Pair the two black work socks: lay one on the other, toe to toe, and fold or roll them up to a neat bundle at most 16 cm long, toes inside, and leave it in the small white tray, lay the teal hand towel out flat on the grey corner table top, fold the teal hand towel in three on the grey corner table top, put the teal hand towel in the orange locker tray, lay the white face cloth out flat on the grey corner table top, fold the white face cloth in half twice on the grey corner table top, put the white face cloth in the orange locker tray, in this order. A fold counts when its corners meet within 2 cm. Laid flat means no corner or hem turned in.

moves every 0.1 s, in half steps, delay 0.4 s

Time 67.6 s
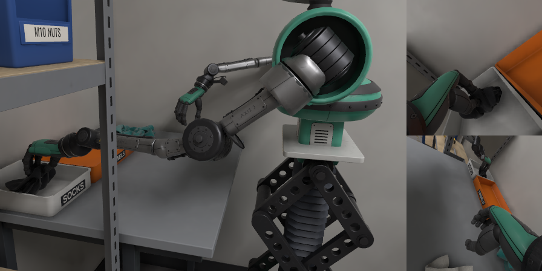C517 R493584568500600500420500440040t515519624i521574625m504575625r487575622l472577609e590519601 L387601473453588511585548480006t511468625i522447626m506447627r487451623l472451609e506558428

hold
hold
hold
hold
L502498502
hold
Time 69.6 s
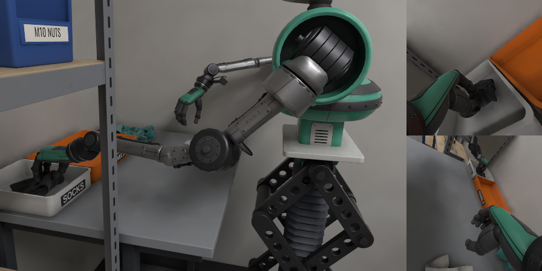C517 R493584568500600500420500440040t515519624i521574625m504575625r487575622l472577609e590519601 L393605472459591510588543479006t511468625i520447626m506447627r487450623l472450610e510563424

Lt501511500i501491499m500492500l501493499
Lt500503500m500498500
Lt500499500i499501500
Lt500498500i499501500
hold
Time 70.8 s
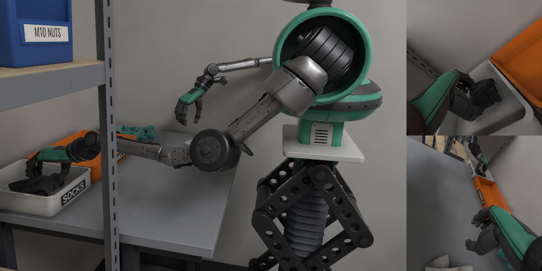C517 R493584568500600500420500440040t515519624i521574625m504575625r487575622l472577609e590519601 L393605472459591510588542479045t515483624i521423625m504423625r488423622l472421609e510563424

hold
L500480500
L500454500e495498480
L508426500500500496500e493496470
L520414497498500490500
L540408500497500482500
L560412499493500472500
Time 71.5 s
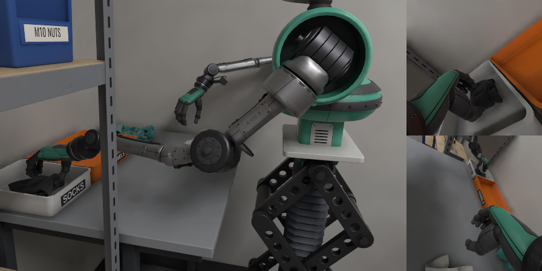C517 R493584568500600500420500440040t515519624i521574625m504575625r487575622l472577609e590519601 L394602472459590510588543479045t515483624i521423625m504423625r488423622l472421609e510563423

L554438500493500476500
L528470501497502486500
hold
hold
hold
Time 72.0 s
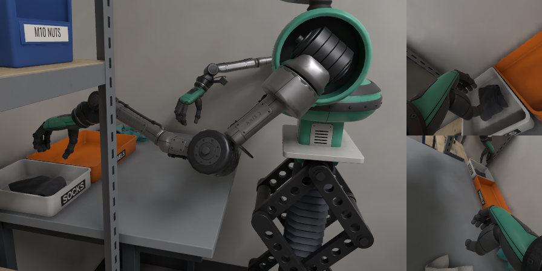C517 R493584568500600500420500440040t515519624i521574625m504575625r487575622l472577609e590519601 L403582471471596507593529478044t515483624i521423625m504423625r488423622l472421609e509562417

hold
hold
R494498504502502502500
R478496509504506504500
R455494516506510508500
R435492521507516512500e470544493
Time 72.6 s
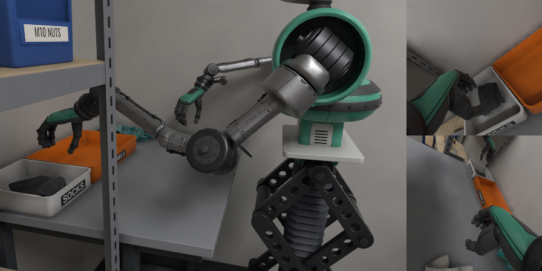C517 R493584568500600500420500440040t515519624i521574625m504575625r487575622l472577609e590519601 L405580472475597506594526477044t515483624i521423625m504423625r488423622l472421609e508561416

R419488528507522516500e462556488
R404484538507528520500e457562484
R394480545507536522500e449566478
R392478549505544524500e443570469
R393478553501550524500e442572459
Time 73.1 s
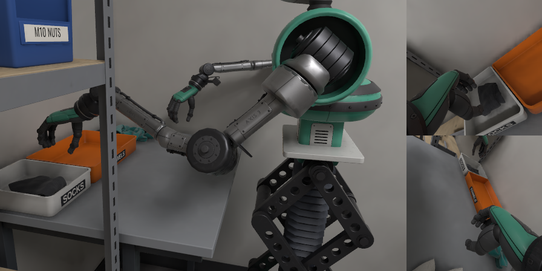C517 R480582573493600505414496449040t515519624i521574625m504575625r487575622l472577609e585527600 L405580472475597506594526477044t515483624i521423625m504423625r488423622l472421609e508561416

R401484558497554522500e440572451
R413494558495556522500e440570445
R429506553493556518500e445566441
R444516547489554516500e449558438
R456522540489552512500e453548438
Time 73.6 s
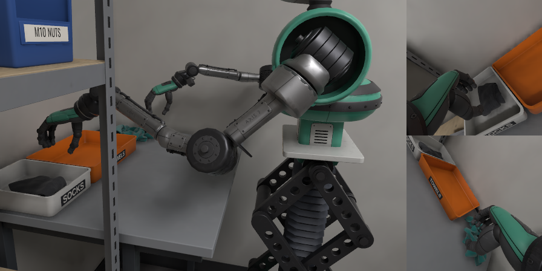C517 R453577586478597512403480484040t515519624i521574625m504575625r487575622l472577609e570544592 L405580472475597506594526477044t515483624i521423625m504423625r488423622l472421609e508561416

R469530529490546510500e461540440
R479532519492538506500e468534448
R485528511492530504500e476526457
R492522508496522502500e481518469
R496512504498512502500e491508482
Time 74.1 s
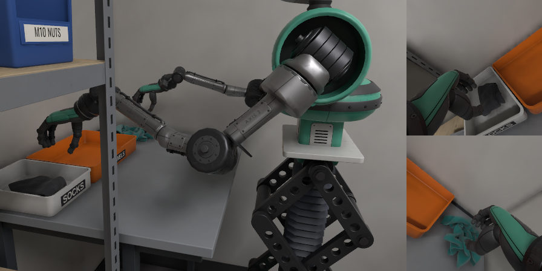C517 R439580597473595514408470526040t515519624i521574625m504575625r487575622l472577609e559555580 L405580472475597506594526477044t515483624i521423625m504423625r488423622l472421609e508561416

R500506502
hold
hold
hold
R500502500 L500502500
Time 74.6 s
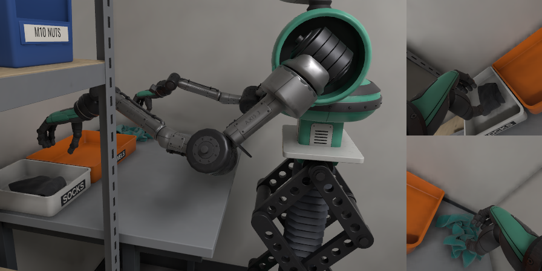C517 R436585600473595514416469545040t515519624i521574625m504575625r487575622l472577609e553561570 L405580472475597506594526477044t515483624i521423625m504423625r488423622l472421609e508562416

R500514500e497522488 L500514500e504520510
R500530498e493544480 L500530500e507542518
R500542498e491560478 L502544500e507558522
R498532500e491554482 L500534500e505552520
R500516500e491538482 L500516500e505536520
Re495516488
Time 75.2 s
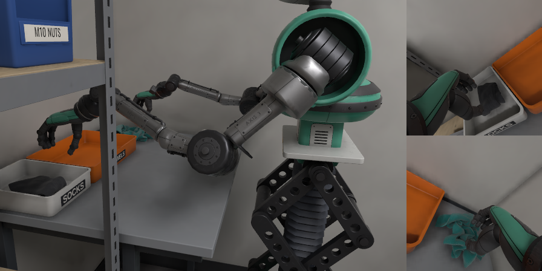C517 R437587600473595514416469545040t515519624i521574625m504575625r487575622l472577609e553562569 L405582471475597506594526477044t515483624i521423625m504423625r488423622l472421609e509562417

hold
hold
hold
R494502498t500499501i500501500m500501500r500501500l500501500 L506500500
R470506493500496500500t500495501i500505500m500505500r500505500l500505500 L538488500498502498500e509508470
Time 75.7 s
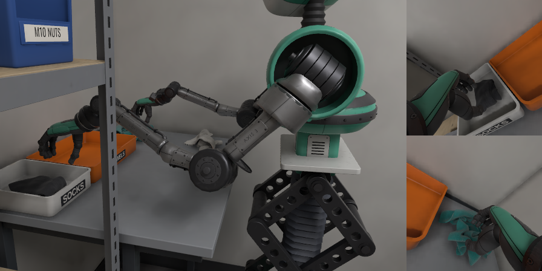C517 R436592600472595515416469545040t515519624i521574625m504575625r487575622l472577609e551573564 L405587472475597506594526477044t515483624i521423625m504423625r488423622l472421609e510573422

R447512484500490502500t500495500 L576476501498506494500e522516455
R433516479502486502500 L600470501498508492500e530522459
R433522479502488502500 L604470503498508490500e535522472
R437532479500490502500 L604472501496510490500
R441540479500492502500 L604474497497512488500
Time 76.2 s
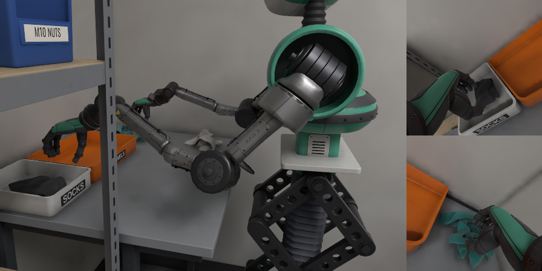C517 R433593599472595514415469543046t515517625i521578625m504578626r487578622l472580609e550572564 L410586471476597505594525476044t515483624i521423625m504423625r488423622l472421609e511573420

R451546482 L605482489497516488500
R463544486502496500500 L605486483497520488500
R480542491 L605490479495522488500
R492536496 L605490479495524488500
R498534498500500502500 L605490479495524488500
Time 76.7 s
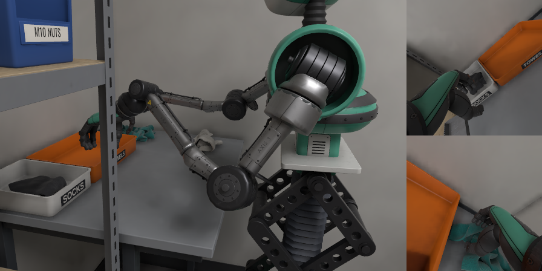C517 R417601594470595512412468535050t515514624i521579625m504579625r487580622l472582609e536563560 L437579471483598505593517468044t515483624i521423625m504423625r488423622l472421609e520579411

R500530498 L597492478495524488500
R502520500 L563494485
L524498495
R500518502
hold
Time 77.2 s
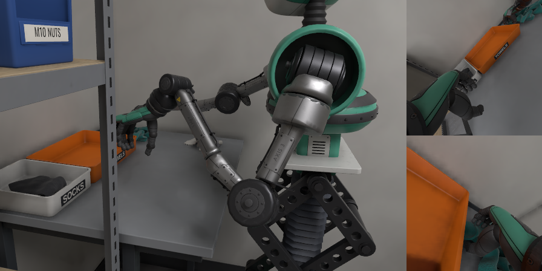C517 R412611593470595512412468534050t515515624i521579625m504579625r487580622l472582609e528557556 L463577466493600504586508450044t515483624i521423625m504423625r488423622l472421609e530582401

Rt501498501
hold
Rt501498501
L496502502
Rt501497501 L494502504
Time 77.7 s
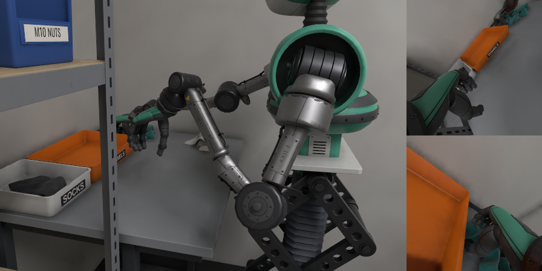C517 R412611593470595512412468534049t514515624i521579625m504579625r487580622l472582609e527555556 L469576464495600503584506446044t515483624i521423625m504423625r488423622l472421609e533582398

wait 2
Rt502497501
hold
R502516502t501504500i500495500m500495500r500495500l500496500
R502512502
R502510502t501505500i500495500m500495500r500495500l500496500
Rt500505500i500495500m500495500r500495500l500496500
Rt500504500i500495500m500495500r500495500l500496500
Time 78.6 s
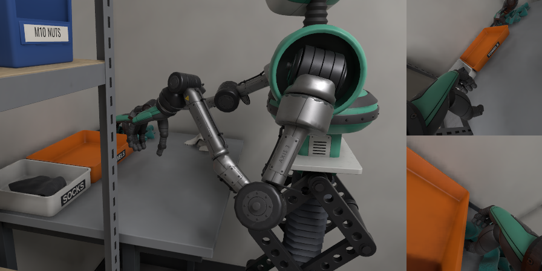C517 R412610593470595512412468534048t514516625i521578625m504578625r487579622l472581609e527555556 L469576464495600503584506446044t515483624i521423625m504423625r488423622l472421609e533582398

Rt500504500i500495500m500495500r500495500l500496500 L500500500
Rt500505500i500495500m500495500r500494500l500495500
Ri500495500m500494500r500494500l500495500
Rt500505500i500495500m500494500r500494500l500495500
Rt500505500i500495500m500494500r500494500l500495500
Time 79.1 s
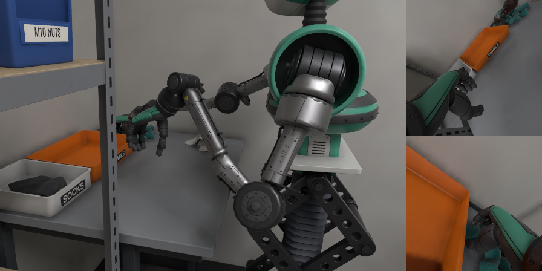C517 R412611593470595512412468534033t515522625i521570625m504571626r487572622l472574609e527556556 L468577464495600503584505446044t515483624i521423625m504423625r488423622l472421609e533582398

Rt500506500i500495500m500494500r501493499l500494500
Rt499505500i500495500m500494500r501493499l500494500
Rt499506500i500495500m500494500r500493499l500494500
R502504500t499506500i500494500m500494500r500494500l500494500
Rt500506499i500494499m500494499r500494500l501494500
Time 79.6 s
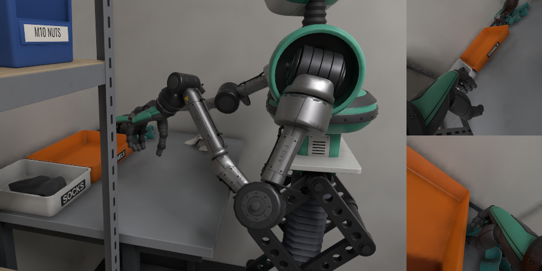C517 R412611593470594512412467534019t516529625i521562625m504563626r487565622l472567609e528556556 L468577464495600503584505446044t515483624i521423625m504423625r488423622l472421609e533582398

Rt500507499i500494500m500493499r500494500l501494500
Rt500508499i500494500m500493499r500493499l500494500
Rt500503499i500493499m500498499r501492499l500494500
Rt500512496i499493497m500494497r501491499l500495499
Rt502527489i498486494m501490495
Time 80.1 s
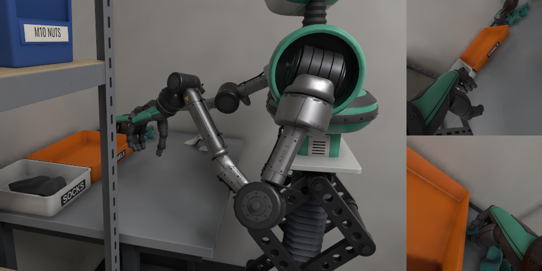C517 R412611593469594512412467534005t515535625i521554626m504556627r487557623l473556610e528556556 L468577464495600503584505446044t515483624i521423625m504423625r488423622l472421609e533582398

Rt504539482i498480491m501487494r501493496
Rt505542478i499477489m501486493r502492496
hold
Rr501496498
hold
